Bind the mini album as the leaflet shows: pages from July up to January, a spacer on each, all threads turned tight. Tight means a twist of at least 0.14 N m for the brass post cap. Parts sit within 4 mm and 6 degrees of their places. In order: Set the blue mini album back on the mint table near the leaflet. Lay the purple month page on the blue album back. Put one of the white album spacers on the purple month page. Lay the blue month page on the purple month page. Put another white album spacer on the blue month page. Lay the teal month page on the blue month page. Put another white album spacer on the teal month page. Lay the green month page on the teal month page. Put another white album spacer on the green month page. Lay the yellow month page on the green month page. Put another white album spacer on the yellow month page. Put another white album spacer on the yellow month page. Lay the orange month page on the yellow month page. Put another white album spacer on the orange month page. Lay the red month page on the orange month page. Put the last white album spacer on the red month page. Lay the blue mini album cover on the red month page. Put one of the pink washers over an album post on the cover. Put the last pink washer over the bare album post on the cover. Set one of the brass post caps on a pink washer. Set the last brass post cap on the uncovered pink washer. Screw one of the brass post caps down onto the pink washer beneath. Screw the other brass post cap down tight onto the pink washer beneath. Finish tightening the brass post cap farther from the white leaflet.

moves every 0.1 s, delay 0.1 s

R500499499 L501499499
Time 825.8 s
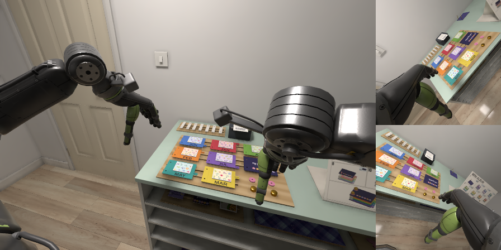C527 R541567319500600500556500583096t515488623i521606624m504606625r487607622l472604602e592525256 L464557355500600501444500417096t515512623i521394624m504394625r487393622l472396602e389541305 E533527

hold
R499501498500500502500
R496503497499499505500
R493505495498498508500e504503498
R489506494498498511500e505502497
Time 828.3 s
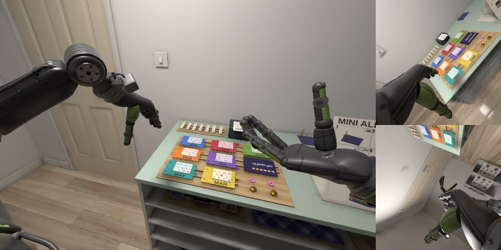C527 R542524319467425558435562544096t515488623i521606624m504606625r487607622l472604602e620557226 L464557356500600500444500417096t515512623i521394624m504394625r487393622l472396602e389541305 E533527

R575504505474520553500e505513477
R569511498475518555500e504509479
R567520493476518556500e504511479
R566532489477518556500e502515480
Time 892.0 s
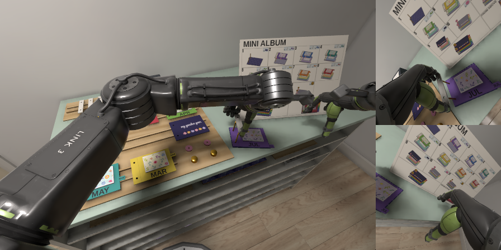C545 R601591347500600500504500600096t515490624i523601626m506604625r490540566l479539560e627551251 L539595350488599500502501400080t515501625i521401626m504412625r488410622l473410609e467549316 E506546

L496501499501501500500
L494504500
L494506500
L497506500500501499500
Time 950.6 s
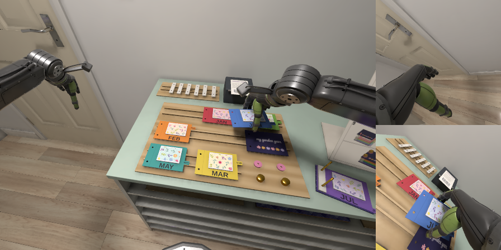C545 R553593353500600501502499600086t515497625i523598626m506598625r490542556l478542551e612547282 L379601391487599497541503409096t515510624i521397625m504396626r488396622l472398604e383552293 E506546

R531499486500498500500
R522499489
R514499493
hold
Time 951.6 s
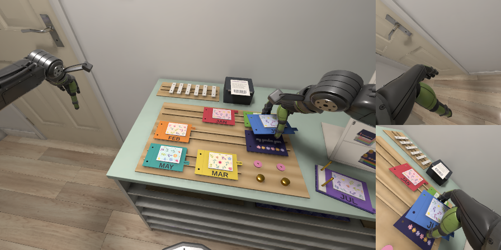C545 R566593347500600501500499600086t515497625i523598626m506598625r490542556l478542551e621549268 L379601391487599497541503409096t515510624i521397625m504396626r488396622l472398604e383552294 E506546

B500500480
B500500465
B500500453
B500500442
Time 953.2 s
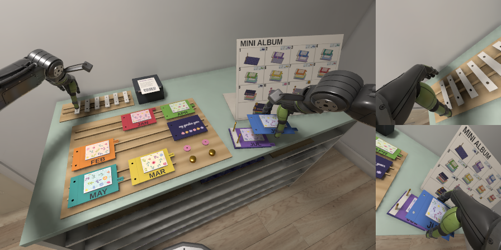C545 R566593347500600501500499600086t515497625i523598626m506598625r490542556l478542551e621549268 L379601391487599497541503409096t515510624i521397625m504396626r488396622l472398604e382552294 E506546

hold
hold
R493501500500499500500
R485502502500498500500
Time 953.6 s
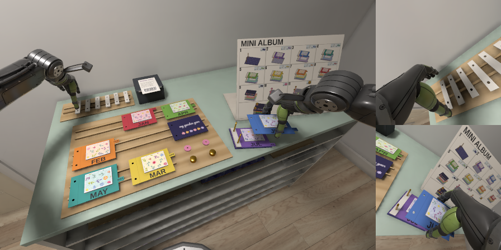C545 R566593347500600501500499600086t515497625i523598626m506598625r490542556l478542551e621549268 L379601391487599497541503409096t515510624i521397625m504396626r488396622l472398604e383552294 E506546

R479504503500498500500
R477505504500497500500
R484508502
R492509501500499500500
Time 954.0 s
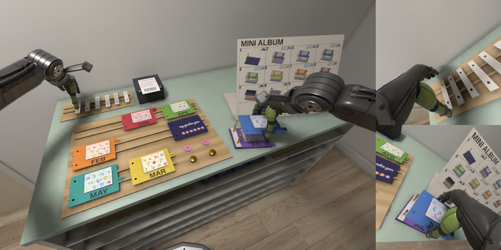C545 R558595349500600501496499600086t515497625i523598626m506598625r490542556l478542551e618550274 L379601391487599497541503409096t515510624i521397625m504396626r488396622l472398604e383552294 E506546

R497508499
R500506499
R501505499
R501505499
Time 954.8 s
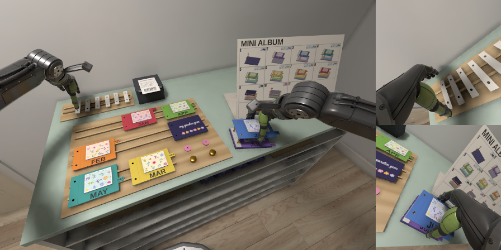C545 R555600349500600501495499600086t515497625i523598626m506598625r490542556l478542551e617552276 L379601391487599497541503409096t515510624i521397625m504396626r488396622l472398604e383552293 E506546

R500512499 L492506493499500499500
R500518499 L493512494
R501518499 L496515497500500499500
R501516499e499503501 L499514498
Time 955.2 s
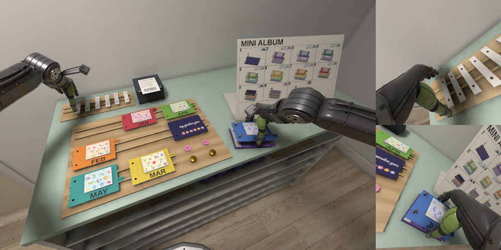C545 R555605349500600501495499600086t515497625i523598626m506598625r490542556l478542551e616554276 L377604389488599496541501409096t515510624i521397625m504396626r488396622l472398604e381553292 E506546

R501511499e499502501 L500510498
R500505499
L501500499
hold
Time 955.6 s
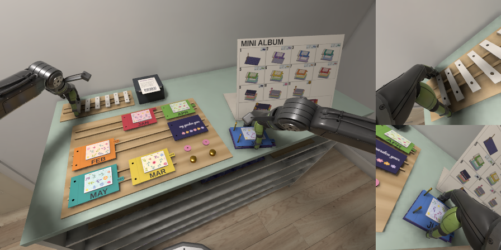C545 R555611349500600501495499600086t515497625i523598626m506598625r490542556l478542551e616556276 L376610389489599496541501409096t515510624i521397625m504396626r488396622l472398604e381555292 E506546

hold
Rt500508501i501495501m499497500 L501499499t500492501i500506501m500505500r500505500l500505503
R501497499t500503500i500498500m500499500 L501500499t500487501i500513501m500511500r500511500l500510504
R501491499t500499500i500501500m500501500 Lt500491501m500511500l500506503
R501483499t500497500i499503500m500503500 Lt500499500i500499500m500498500r500505499l500501500
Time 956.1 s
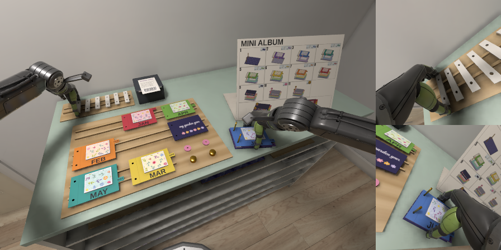C545 R555611349500600501495499600087t515497625i524598626m506598625r490542556l478542551e616556276 L376610389488599496541501409088t515504624i521402626m504401626r488401622l472404606e381555292 E506546

R503473499t500497500m500504500 Lt500493502i499501501m500495500
R508465499i500502500 Lt500486502i499504501m500497500r500499500
R521465498t500498500m500503500r500498503l500499501 L500499499t500485502i499509502m500502500
R534469498t500498499i500501499r500498506l501498505 L500497499t501487501
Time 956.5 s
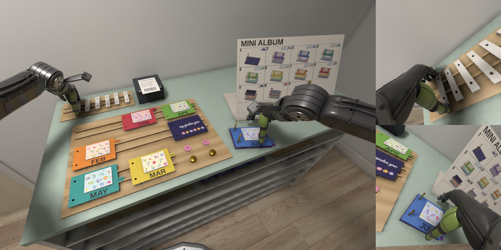C545 R557600349500600501495499600094t515493625i523601626m506602625r490542556l478542551e617552275 L376610389488599496541501409086t515502625i521401625m504401626r488406621l473408608e381555292 E506546

R546480497499499500500t500498499i500502499r500499505l500498504e515491472 L501489499i500512502m500502500r500501500l499497499
R553491496r500500503l501499506e515496470 L502480499
R554497496r500500502l500499504e514501469 L506472498500501500500m500501500
R551499496r500500502l501499504 L512466497r500501500
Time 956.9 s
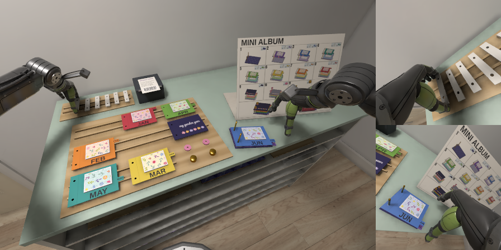C545 R575591348500600500494500600096t515491624i523599626m506604625r490541561l478540555e624548263 L376606389488599496541501409083t515501625i521401625m504404626r488406622l473407608e381554292 E506546

R545500497r500500502l500500502 L525471492499502500500
R538499497r500500502 L539478489499503500500
R528499498r500500502l500500501 L547488487500503500500
R519499498t500499500r500500502 L551496486500502500500e503496503
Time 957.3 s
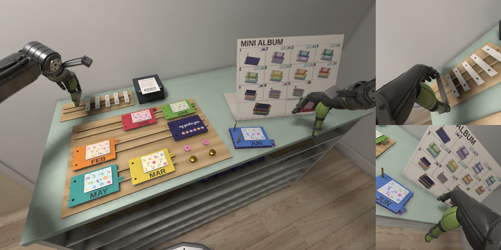C545 R595591347500600500494500600096t515491623i523599626m506604625r490541564l478539559e627550253 L387594386488599496538501407083t515501625i521401625m504404626r488406622l472405607e380550291 E506546

R509499499 L551500486500502500500e505496506
L552500486500503500500e507498508
L552500486499503500500e509499510
L551499486499503500500e513498514
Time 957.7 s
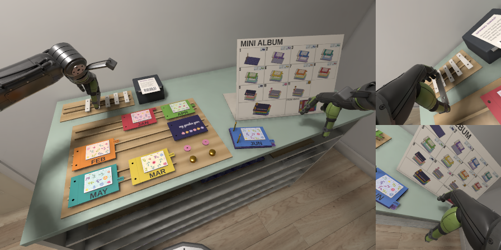C545 R600591346500600500494500600096t515490624i523599626m506604625r490541566l478539560e628550251 L410594381488599497534502406083t515501625i521401625m504404626r488407622l472405607e382549293 E506546

R500499499 L552499486499503500500
L552500485500503500500
L552500486500503499500
L551500486499503499500
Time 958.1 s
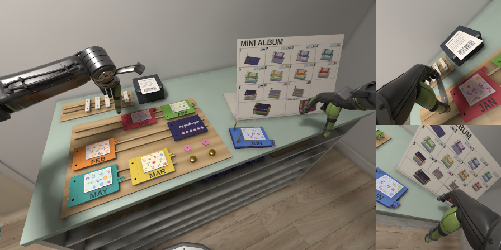C545 R600591346500600500494500600096t515490624i523599626m506604625r490541566l478539560e628550251 L432594375487599498530502405083t515501625i521401625m504404626r488407622l472405607e388549300 E506546

L551500486499503500500e528497521
L552500486500503500500e529496520
L552499486500503500500e533497520
L551500486500503500500t502488501i499511501
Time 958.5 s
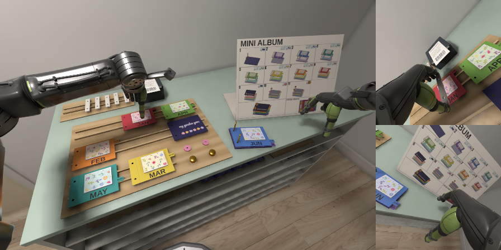C545 R600591346500600500494500600096t515490624i523599626m506604625r490541566l478539560e628550251 L455594369488599498526501403083t515501625i521401625m504404626r488407622l472405607e400548308 E506546

L551499486500503500500
L551499486500503499500
L550500486500503499500
L550500486500503500500e544498512
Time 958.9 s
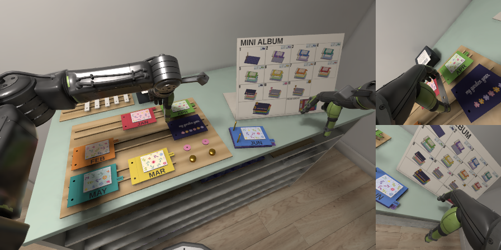C545 R600590346500600500494500600096t515490624i523599626m506604625r490541566l478539560e627550251 L478594363488599499522501402083t516501625i521401625m504404626r488407622l472405607e415548316 E506546

L550500486500503500500e544496509
L551499486
L550500486500502499500
L550499486500503499500
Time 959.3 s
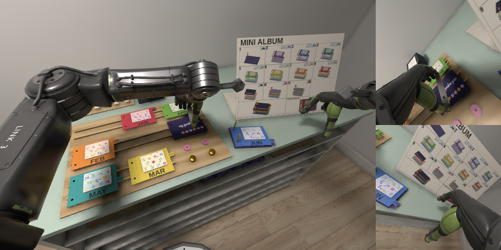C545 R600591346500600500494500600096t515490624i523599626m506604625r490541566l478539560e627550251 L501594357488599499518501402083t516501625i521401625m504404626r488407622l472405607e435547320 E506546

L549500486500503500500
L547500487500503500500e548499495
L542500488500503500500e541497492
Re500501500 L534499490500502499500
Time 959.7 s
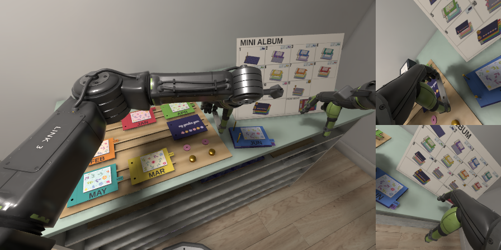C545 R599591346500600500494500600096t515490624i523599626m506604625r490541566l478539560e627550251 L523595352487599499514501401083t516501625i521401625m504404626r488407622l472405607e455549320 E506546

L524500492500501499500
L517496495501501499500
L508500497
hold
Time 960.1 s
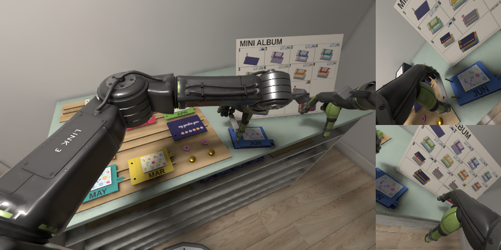C545 R599591346500600500494500600096t515490624i523599626m506604625r490541566l478539560e627550251 L535595349488599500512501401083t516501625i521401625m504404626r488407622l472405607e466547317 E506546

hold
hold
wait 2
R497498499 L497499499t500488501i500512502
hold
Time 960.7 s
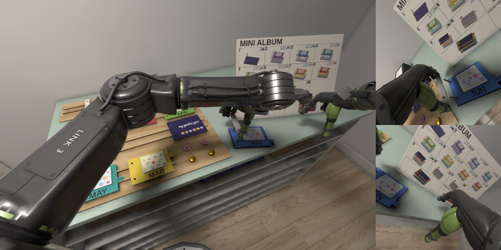C545 R599591346500600500494500600096t515490624i523599626m506604625r490541566l478539560e627550251 L536595349488599500511502401083t516501625i521401625m504404626r488407622l472405607e467547316 E506546

hold
hold
R499499499 L502501498500501500500
L506502498501501500500
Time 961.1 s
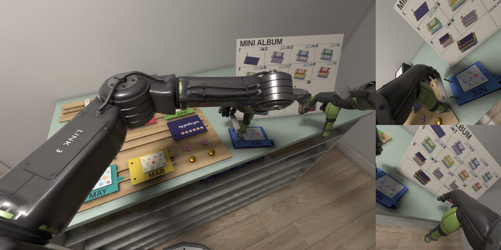C545 R599591346500600500494500600096t515490624i523599626m506604625r490541566l478539560e627550251 L535595349488599500511502401083t515501625i522401625m504404626r488407622l472405607e466548317 E506546

L506503498501501499500
L503504498
L500505499
L499505499
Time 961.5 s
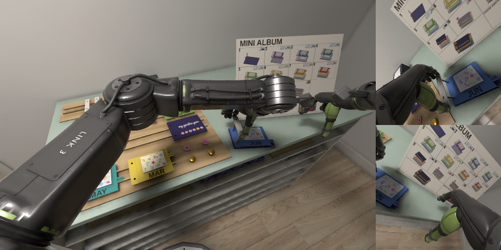C545 R599591346500600500494500600096t515490624i523599626m506604625r490541566l478539560e627550252 L538597348489599501510502401083t515501625i522401625m504404626r488407622l472405607e468549316 E506546

L499505499
L499505499
hold
L499500499
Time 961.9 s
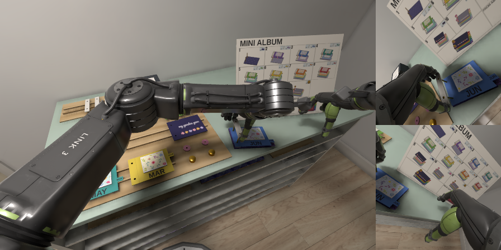C545 R599591346500600500494500600096t515490624i523599626m506604625r490541566l478539560e627550251 L538600348489599501510502401083t515501625i522401625m504404626r488407622l472405607e468550316 E506546

hold
hold
L499504499
L499510499
L499514499
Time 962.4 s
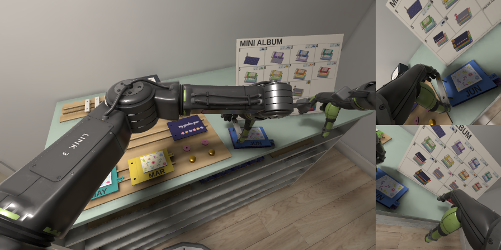C545 R599591346500600500494500600096t515490624i523599626m506604625r490541566l478539560e627550252 L538601348489599501510502401083t515501625i522401625m504404626r488407622l472405607e468551316 E506546

L499516500
L499514499t502489501i499513502
L499509499
L499503499
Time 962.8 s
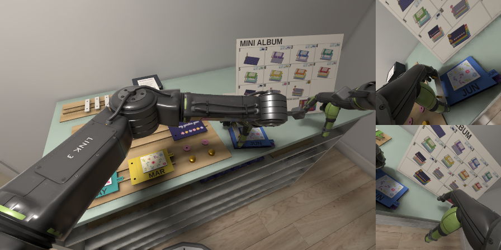C545 R599591346500600500494500600096t515490624i523599626m506604625r490541566l478539560e627550251 L538608348489599501510502401083t515500625i521401625m504404626r488407622l472405607e468555316 E506546

L499500499
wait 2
Lt500494501i499506501
R499498499 L499497499t500499500i500500501
L499490499t500502500i500498500m500498500r500498500l500498499
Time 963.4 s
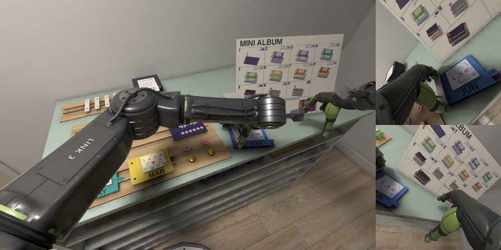C545 R599591346500600500494500600096t515490624i523599626m506604625r490541566l478539560e627550251 L538609348489599501510502401083t516501625i521402625m504404626r488407622l472405607e468556316 E506546

L499482499t500504500i500498500m500495500r500495500l500496498
L497472500t500507500i500497500m500493500r500491500l500492496
R498498499 L492465502500499500500t500507499r500492500
R491499498 L480464505500498500500t500504499i500498500r500494500e486478504
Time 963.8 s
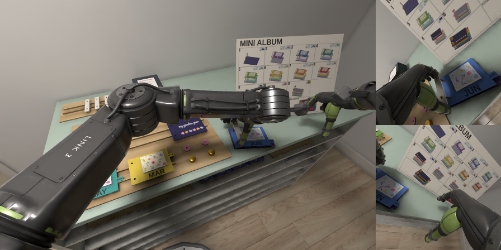C545 R599591346500600500494500600096t515490624i523599626m506604625r490541566l478539560e627550251 L538602348489599501510502401092t516506625i521398625m504400626r488402622l473403606e468552316 E506546

R483499496e500499504 L467467508501497500500m500498499e474472506
R474499494e499496505 L455478511500497501500i500501500e462476507
R466497494 L450489514500497500500t499500500e457487507
R458501492 L448498515500497500500e455497505
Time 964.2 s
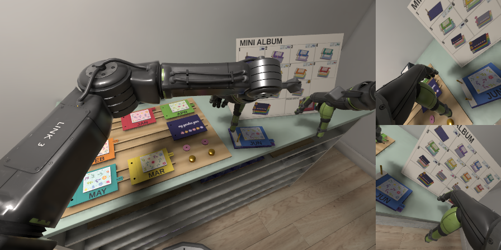C545 R592591345500600501494499600096t515490624i523599626m506604625r490541566l478539560e626549253 L525588352488599501514503401096t516510624i521397625m504396625r488396622l472398604e456541319 E506546

R454499491 L448499515500497501500
R450498489 L447499514500497501500
R448498489 L447499514500497500500
R448499489 L447499514500497500500
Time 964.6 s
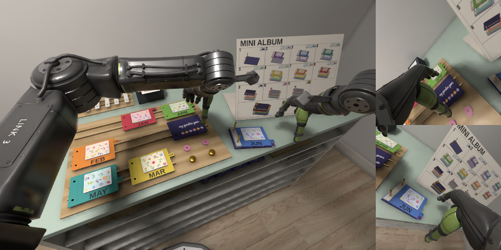C545 R573591342500600500494500600096t515490624i523599626m506604625r490541566l478539560e624549260 L502588358488599501518503402096t515510624i521401626m504396625r488396622l472398604e436541320 E506546

R448499490e484495531 L447499514500497500500e457498491
R448499490 L447499514500497500500
R449499489 L448498514500497500500
R448499489 L448499514500497501500
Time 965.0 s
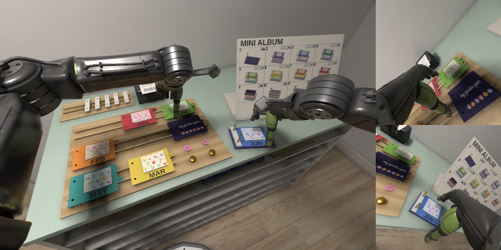C545 R551591338500600500495500600096t515490624i523599626m506604625r490541566l478539560e618547273 L480588365488599500523503403096t515510624i521401626m504396625r488396622l472398604e417541316 E506546

R449498490501500500500 L448499515501497501500
R449499490e464494536 L448499515501497500500
R449499489e458492535 L447499514500497500500
R449499490 L448498514500497500500
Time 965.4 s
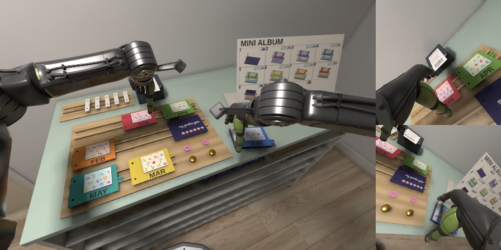C545 R528591333500600501495499600096t515490624i523599626m506604625r490541566l478539560e604546289 L457588372488599499527503404096t515510624i521401626m504396625r488396622l472398604e402543309 E506546

R449499490 L448498514501497500500
R450499489500500500500 L449499514501497500500
R450499489 L449499514500497501500
R450499490e449496518 L450499514500497501500
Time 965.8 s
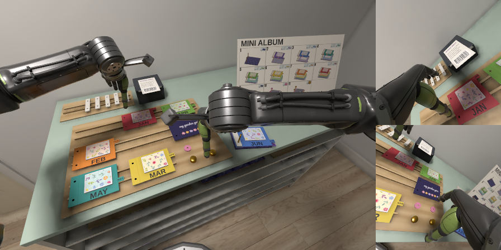C545 R506591329501600501495499600096t515490624i523599626m506604625r490541566l478539560e584544302 L434588378488599499531503405096t515510624i521401626m504396625r488396622l472398604e391545302 E506546

R451499490e448494513 L450499514501497500500
R451501490 L450501514501496500500
R451504489 L450505513
R453508490 L453509513501497500500e495504496
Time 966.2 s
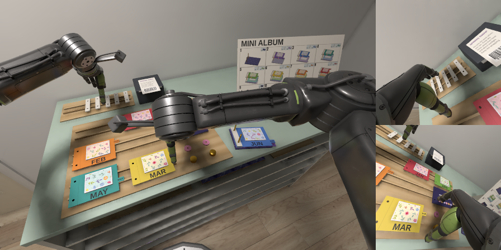C545 R484591325501600500495500600096t515490624i523599626m506604625r490541566l478539560e561543309 L411589385488599498536502407096t515510624i521401626m504396625r488396622l472398603e386547297 E506546

R458514490 L457516512501497501500e497505497
R465516492 L465519510501497501500e499507499
R473516494 L472519507e500508501
R481513495 L480515505500498500500
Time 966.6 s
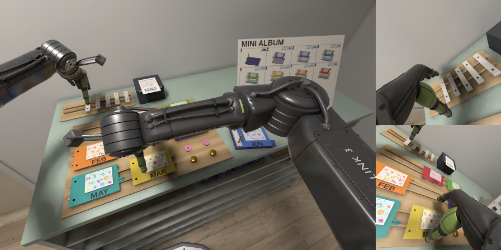C545 R465597321501600500495500600096t515490624i523599626m506604625r490541566l478539560e542546309 L392596390487599498540503408096t515510624i521401626m504396625r488396622l472398603e385549295 E506546

R487510496 L487510503
R494505498 L495504501
hold
L501498499
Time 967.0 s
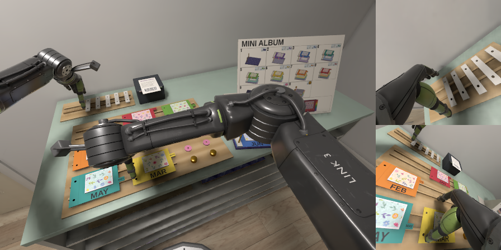C545 R458602320501600500495500600096t515490624i523599626m506604625r490541566l478539560e535549308 L385602392488599497541502409096t515510624i521401626m504396625r488396622l472398603e385551295 E506546

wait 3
R502499499 L502498499
L503498498
hold
L501498499
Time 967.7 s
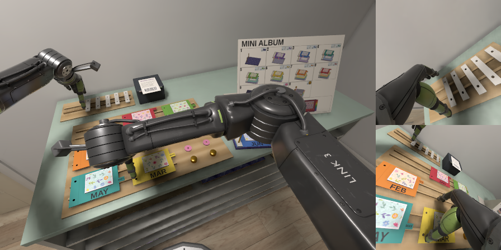C545 R458602320500600500495500600096t515490624i523599626m506604625r490541566l478539560e535549308 L386601392488599497541503409096t515510624i521401626m504396625r488396622l472398603e385551295 E506546

hold
hold
B500500504
B500500517
B500500534
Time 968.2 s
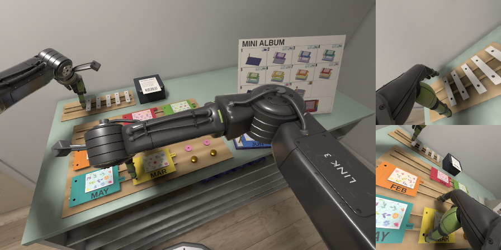C545 R458602320500600500495500600096t515490624i523599626m506604625r490541566l478539560e536549308 L386601392487599497541503409096t515510624i521401626m504396625r488396622l472398603e385551296 E506546

B500500550
B500500559
B500500564
B500500561
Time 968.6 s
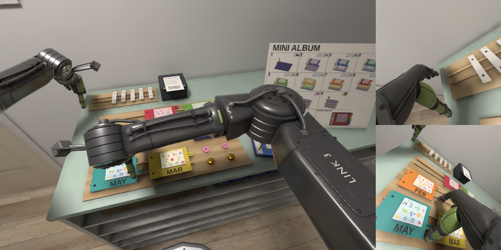C545 R458602320501600500495500600096t515490624i523599626m506604625r490541566l478539560e537549307 L386601392487599497541503409096t515510624i521401626m504396625r488396622l472398603e387551298 E506546

R502499499 B500500554
B500500542
B500500526
hold
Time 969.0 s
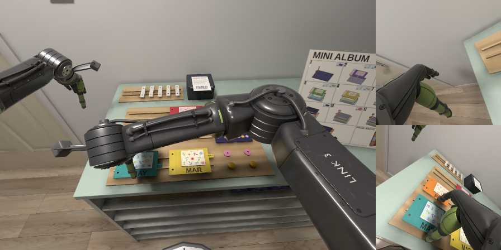C545 R459602320501600501495500600096t515490624i523599626m506604625r490541566l478539560e536549308 L386601392488599497541503409096t515510624i521401626m504396625r488396622l472398603e386551297 E506546

hold
hold
hold
hold
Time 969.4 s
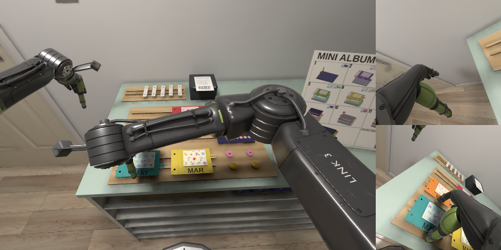C545 R459602320500600500495500600096t515490624i523599626m506604625r490541566l478539560e535549308 L386601392488599497541503409096t515510624i521401626m504396625r488396622l472398603e385551295 E506546

R502504499
R504510500
R504514500e501515500
R502514500e499523499
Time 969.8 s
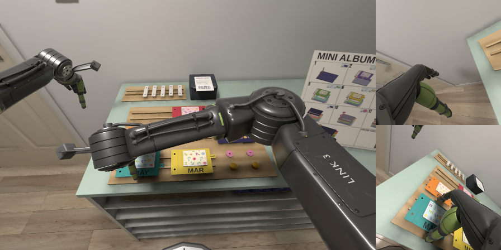C545 R459605321501600501495500600096t515490624i523599626m506604625r490541566l478539560e536550308 L386601392488599497541503409096t515510624i521401626m504396625r488396622l472398603e385551295 E506546

R501512499e501522499
R501509499e500514499
R501505499e499508499
hold
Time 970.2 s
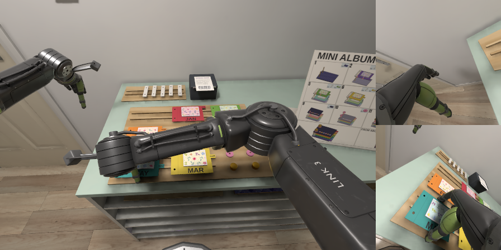C545 R459610321501600501495499600096t515490624i523599626m506603625r490541566l478539560e537558308 L386601392487599497541503409096t515510624i521401626m504396625r488396622l472398603e385551295 E506546

Ri501506498
Ri501505498
Rt500509501i501500499m500494500
Rt500514501i500492499m500488500
Rm500488500
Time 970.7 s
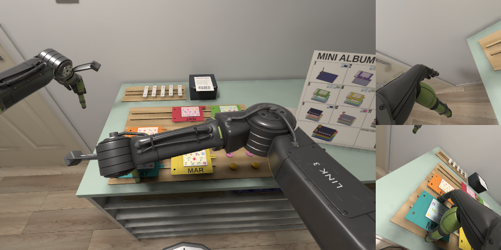C545 R459611321501600501495499600095t515491624i524599626m506603625r490541566l478539560e536559308 L386602392488599497541503409096t515510624i521401626m504396625r488396622l472398603e385552296 E506546

Rt500501500i500502499m500501500
Rt500507502i500503501m500502501r500500499l500501499
Rt500511502i500498502m500499501r500500497l501500497
R501499499t500512502i500497501m500496500
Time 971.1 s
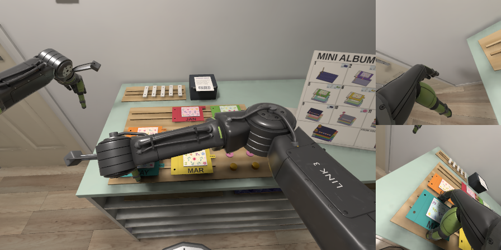C545 R459611321501600501495499600089t515496624i524600626m506599625r490541565l478539559e536559308 L386602392488599497541503409096t515510624i521401626m504396625r488396622l472398603e385552296 E506546

R501493500t501512501i500495501m500492500r500500497l501501497
R502484500r500500497l501501497
R504474500i499495501
R509468501r500500497l500500498e507475503
